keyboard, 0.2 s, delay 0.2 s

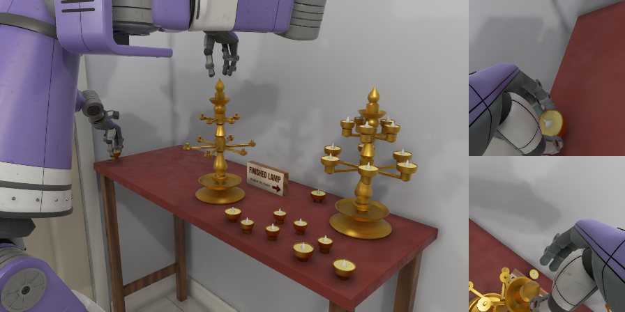R -38 77 1044, 0 100 0, 66 0 75, 44, tips 15 17 125, 24 76 125, 7 76 125, -10 40 66. L -433 387 1353, 0 100 4, -12 4 -99, 33, tips 15 -23 124, 24 -71 125, 6 -71 125, -10 -41 58. Base. Camera 431, 0 29 96, 100 -1 0

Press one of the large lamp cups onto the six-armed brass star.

L> x15
